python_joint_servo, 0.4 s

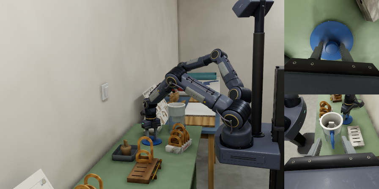R joints 38 35 13 63 21 103 -120, 470 -348 270, -9 81 -58, 99 11 0, 56. L joints -18 65 3 69 -26 55 -3, 561 8 25, 0 0 -100, -63 -78 0, 46. Torso joints 512. Base. Camera -6 1495 628, 38 -91 -20, -93 -37 -5
right.servo_j([0.671, 0.603, 0.228, 1.099, 0.369, 1.803, -2.100])
right.gripper.move(0.056)
left.servo_j([-0.312, 1.142, 0.046, 1.210, -0.458, 0.961, -0.046])
left.gripper.move(0.046)
torso.move(0.512)
base.move(0.000, 0.000, 0.000)

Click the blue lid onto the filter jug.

left.servo_j([-0.314, 1.142, 0.046, 1.209, -0.458, 0.963, -0.045])
left.gripper.move(0.000)
